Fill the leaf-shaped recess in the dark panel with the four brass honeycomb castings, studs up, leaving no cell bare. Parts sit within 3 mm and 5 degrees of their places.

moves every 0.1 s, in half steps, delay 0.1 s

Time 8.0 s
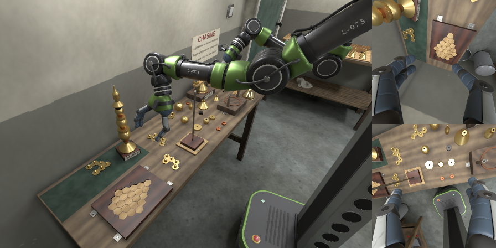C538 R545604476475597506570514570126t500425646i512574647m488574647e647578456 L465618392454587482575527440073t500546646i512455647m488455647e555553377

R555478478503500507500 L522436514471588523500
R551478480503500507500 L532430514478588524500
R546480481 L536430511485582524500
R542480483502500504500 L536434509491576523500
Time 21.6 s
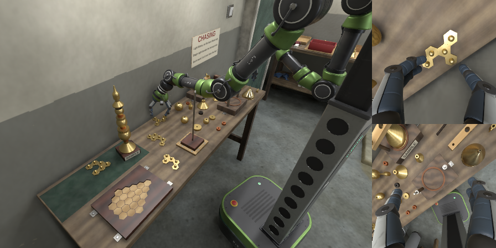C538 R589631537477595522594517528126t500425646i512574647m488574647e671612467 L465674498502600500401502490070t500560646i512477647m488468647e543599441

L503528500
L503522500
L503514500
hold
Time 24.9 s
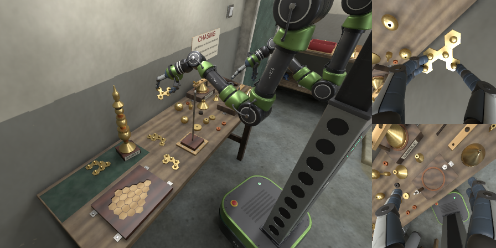C538 R589631537477595522594517528126t500425646i512574647m488574647e671612467 L476625489463587533407466485060t500553645i512481649m488471648e569612416

L529410477524500528500
L524426480520500524500
L515452486
L509474491506500509500
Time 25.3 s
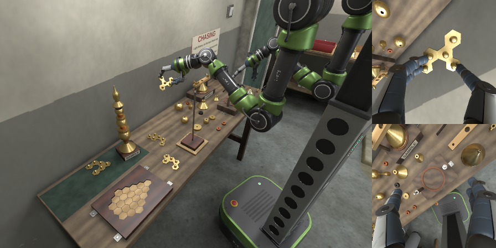C538 R589631537477595522594517528126t500425646i512574647m488574647e671612467 L481611486450575543414454479060t500552645i512481649m488471648e577613408

hold
hold
hold
hold
B498504500
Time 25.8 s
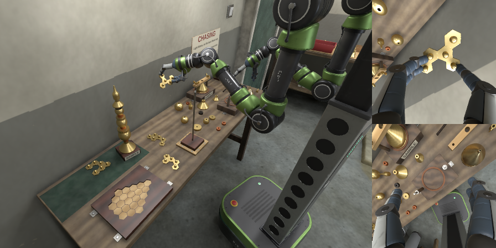C538 R589631537477595522594517528126t500425646i512574647m488574647e671612467 L481609485448573545415452479060t500552645i512481649m488471648e578613406

B493510500
B488518500
B483526500
B478534500
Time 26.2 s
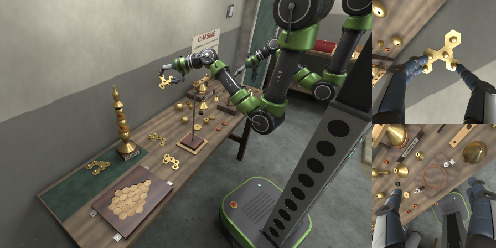C538 R588631533476595522594517528126t500425646i512574647m488574647e669612463 L480609482448573544415452479060t500552645i512481649m488471648e577613402

B474540501
B470545501
B467549501
B465553500
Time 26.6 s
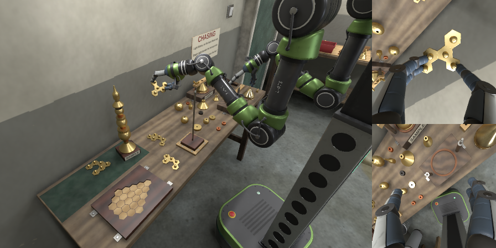C538 R581631514477595522594517529126t500425646i512574647m488574647e662612445 L473609463448573544415452478060t500552645i512481649m488471648e570613384

B463556500
R500498497 B462559500
B461560501
B461560501
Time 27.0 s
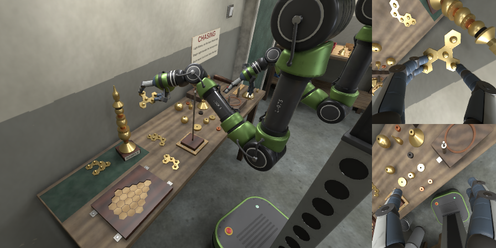C538 R571631488477595522594517529126t500425646i512574647m488574647e652612419 L463609437448573544415452478060t500552645i512481649m488471648e560613358

B461559501
B462558500
B464555500
B467551500
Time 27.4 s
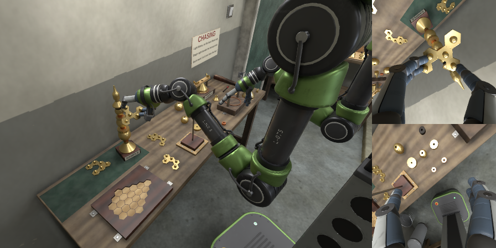C538 R560631460477595522594516529126t500425646i512574647m488574647e641612391 L452609408448573544415453478060t500552645i512481649m488471648e549613329

B470546501
B473540501
B477534500
B482527500
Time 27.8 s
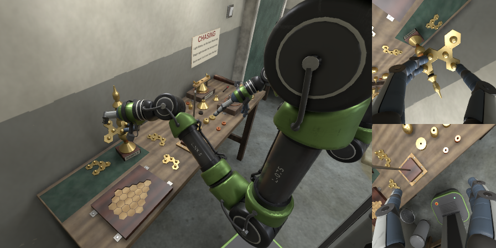C538 R551631437477595522594516529126t500425646i512574647m488574647e633612369 L443609385448573544415453478060t500552645i512481649m488471648e541613307

B487520500
B492513500
hold
hold
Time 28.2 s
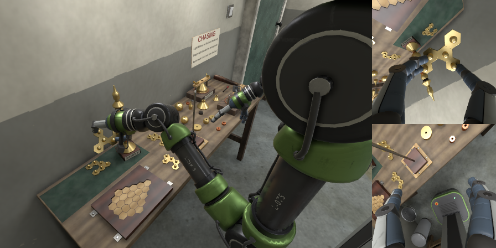C538 R547631427477595523594516529126t500425646i512574647m488574647e629612358 L439609375448573545415453478060t500552645i512481649m488471648e537613297

hold
hold
hold
hold
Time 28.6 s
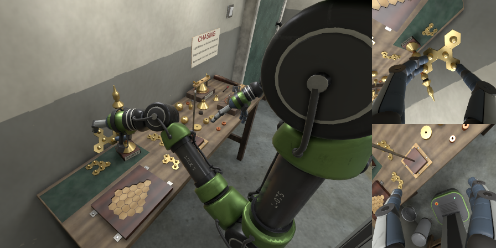C538 R548631428477595522594517529126t500425646i512574647m488574647e629612358 L440609376448573544415452478060t500552645i512481649m488471648e537613297

hold
hold
hold
hold
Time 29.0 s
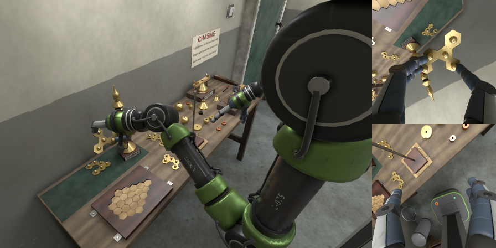C538 R547631427477595522594516529126t500425646i512574647m488574647e629612358 L439609375448573544415453478060t500552645i512481649m488471648e537613297

hold
hold
L507524493493498493500
L511552488486498482500
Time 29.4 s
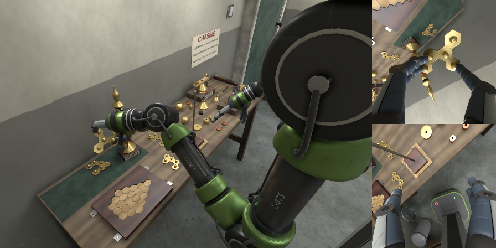C538 R547631427477595522594517529126t500425646i512574647m488574647e629612358 L439609375448573544415453478060t500552645i512481649m488471648e537613297

L516584485478496472500
L519602481473496466500
L520614480469496460500
L522618479468496459500
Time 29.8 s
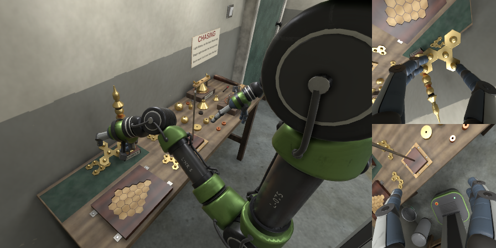C538 R547631427477595522594517529126t500425646i512574647m488574647e629612358 L442623373459585534409464481060t500552645i512481649m488471648e536613298

L522618479468494459500
L522618479468494459500
L521620478469494458500
L521620478471496459500
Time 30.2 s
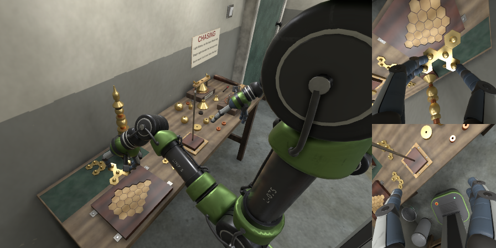C538 R547631427477595522594517529126t500425646i512574647m488574647e629612358 L446643369480596517403482483060t500552645i512481649m488471648e533612301

L520622480473496463500
L517620483476496468500
L512608487484498478500
L509588491
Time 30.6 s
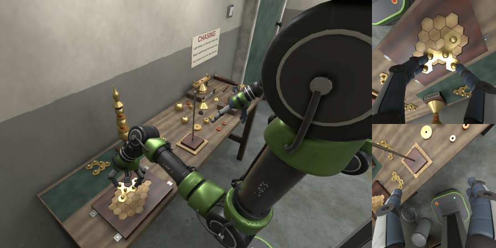C538 R547631427477595522594517529126t500425646i512574647m488574647e629612358 L449663366500600502402501482060t500552645i512481649m488471648e528612306

L504556495
hold
L501508498500498500500
hold
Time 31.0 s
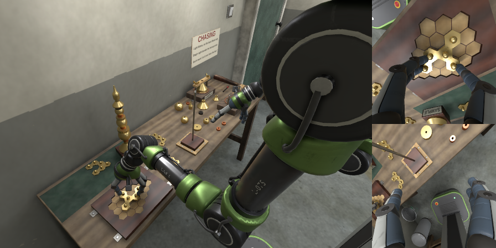C538 R547631427477595522594517529126t500425646i512574647m488574647e629612358 L449673365504600500402504482060t500552645i512481649m488471648e526611308

hold
hold
L500498500494502498500
L499500502491502496500
L499502502491502496500
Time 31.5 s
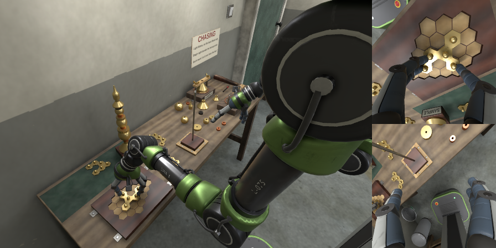C538 R547631427477595522594517529126t500425646i512574647m488574647e629612358 L449673365504600499402504482060t500552645i512481649m488471648e526611308

L499504502
L500506500
L501508498
L501508498
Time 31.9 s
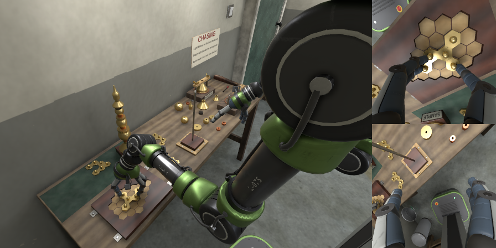C538 R547631427477595522594517529126t500425646i512574647m488574647e629612358 L449674366506600495402505482060t500552645i512481649m488471648e524611310

L501508498
hold
hold
hold
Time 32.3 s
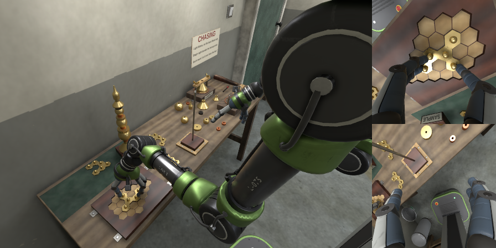C538 R547631427477595522594517529126t500425646i512574647m488574647e629612358 L449676366506600495402505482060t500552645i512481649m488471648e523611310

Lt500508500i500491500m500496500
Lt500513499i500486502m500493500
Lt500514498i500486502m500491500
L501500498t500507499i500486501m500496500
Lt500497501i500488500m500500499
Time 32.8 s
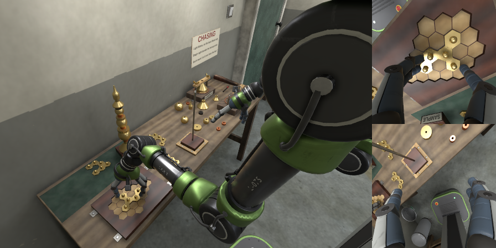C538 R547631427477595522594517529126t500425646i512574647m488574647e629612358 L449676366506600495402505482079t500563644i512469650m488465648e523611310

Lt500493501i500491499m500502499
Lt500493501i500492498
Li500492498
Li500492498
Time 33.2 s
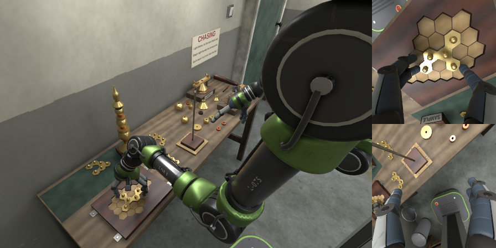C538 R547631427477595522594517529126t500425646i512574647m488574647e629612358 L449676366506600495402505482081t500559645i512458650m488465647e523611310

Lt500497501i500491498
Lt500497501
Lt500496501
hold
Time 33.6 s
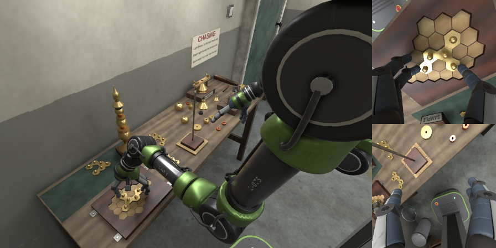C538 R547631427477595522594517529126t500425646i512574647m488574647e629612358 L449676366506600495402505482084t500557646i512448647m488465647e523611310

hold
L503470500500502500500t500499500
L508440503502504501500t500501499
L517422517507512510500t500503499
L528426530516520519500
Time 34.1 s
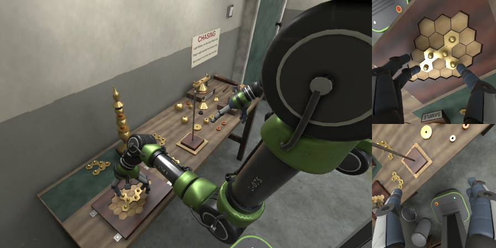C538 R547631427477595522594517529126t500425646i512574647m488574647e629612358 L449672366506600495402505483082t500555646i512446647m488465647e524611310

L538442540521526525500t500501500
L543460543523530529500
L545472547525532530500
L545482550526532529500
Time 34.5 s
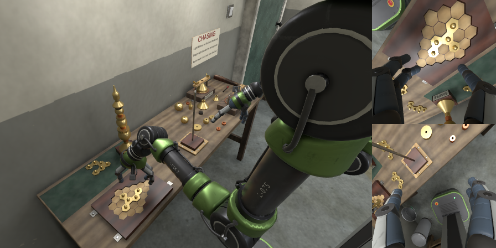C538 R548631427477595522594517529126t500425646i512574647m488574647e629612358 L454662372493600505400494495085t500557645i512446647m488465647e531612304

L546486553524534528500
L547490554524534528500
L549492558523538526500
L554496562518540523500
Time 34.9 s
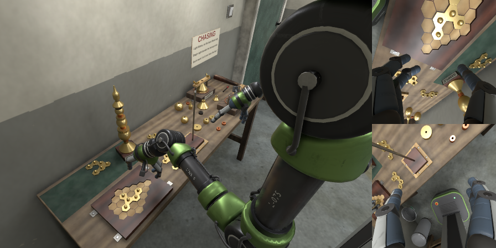C538 R547631427477595522594517529126t500425646i512574647m488574647e629612358 L460660381480596520403477512084t500557645i512446647m488465647e537613296

L557498568508544516500
L557500571499544509500
L554502572487544501500
L551504569478542494500
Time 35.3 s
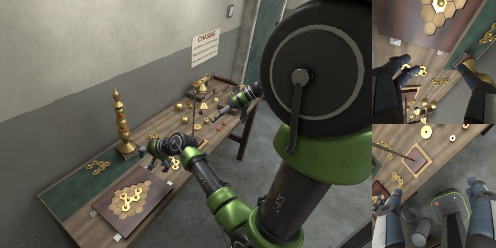C538 R548631427477595522594517529126t500425646i512574647m488574647e629612358 L469659392476592531411466531084t500557645i512446647m488465647e539612293

L547504564471538489500
L544506559468536486500
L540510557467534484500
L540514554466532483500
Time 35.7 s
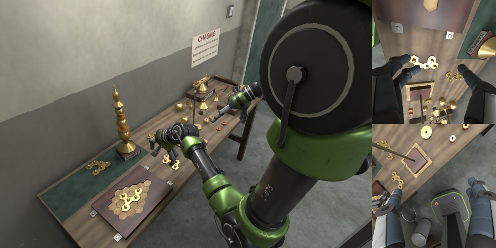C538 R547631427477595522594517529126t500425646i512574647m488574647e629612358 L477660402486596522420476554084t500557645i512446647m488465647e534612302

L537526551467530484500
L533538546469528485500
L524552532478520489500
L514558518488512493500
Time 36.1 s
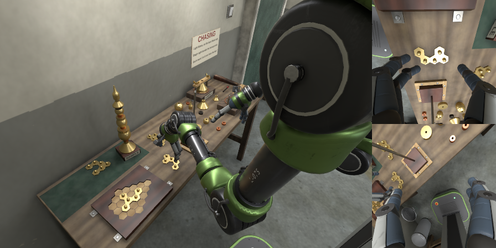C538 R547631427477595522594517529126t500425646i512574647m488574647e629612358 L483665411497600505429494570084t500557645i512446647m488465647e529610315

L506546505
L503526500
hold
hold
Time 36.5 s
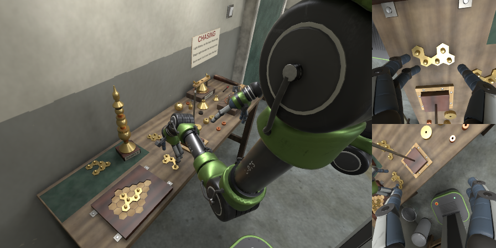C538 R548631427477595522594517529126t500425646i512574647m488574647e629612358 L484672413500600499433501574084t500557645i512446647m488465647e528609320

hold
Lt500498500
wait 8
L501504498498500499500
L502512497
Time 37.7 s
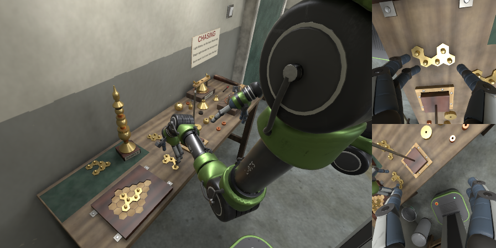C538 R548631427477595522594517529126t500425646i512574647m488574647e629612358 L484673413500600500433500574083t500555645i512446647m488465647e528609320

L502522497
L502528497
L501528498
L501524498
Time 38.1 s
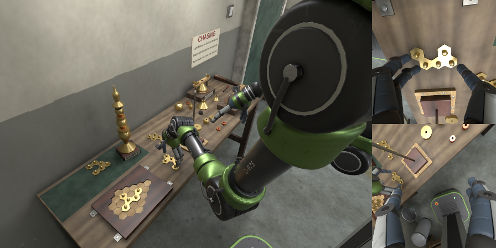C538 R548631427477595522594517529126t500425646i512574647m488574647e629612358 L485676413501600499433501574083t500555645i512446647m488465647e527609320

hold
hold
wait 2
Lt500492500i500508500m500508500
hold
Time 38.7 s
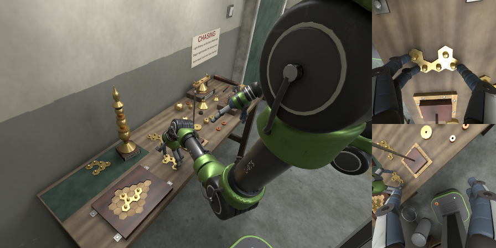C538 R548631427477595522594517529126t500425646i512574647m488574647e629612358 L485679413501600499433501574083t500555645i512446647m488465647e527609321

Lt500491500m500507500
Lt500487500i500509500m500510499
Lt500483500i500511500m500512498
Lt500480499i500513500m500513497
Lt500480499i500514500m500514497
Lt500480499
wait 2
L500470497
